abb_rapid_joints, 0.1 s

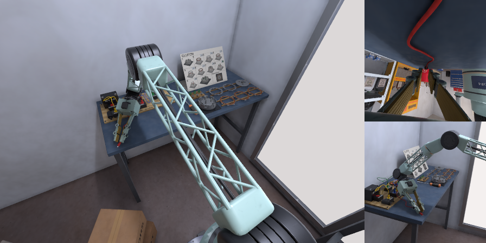R joints -2 73 64 34 100 25, 772 218 33, -73 53 -43, -58 -81 0, 23. Torso joints 149. Base. Camera 54 172 744, 65 -33 -68, -45 -89 0
MoveAbsJ [-2.3,72.6,63.8,34.4,100.2,25.4], vmax, fine, tool0;
g_MoveTo 22.7;
Set_torso [149.2];
Set_base [0.0,0.0,0.0];

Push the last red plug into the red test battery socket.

MoveAbsJ [-2.4,72.8,64.2,34.4,99.4,25.1], vmax, fine, tool0;
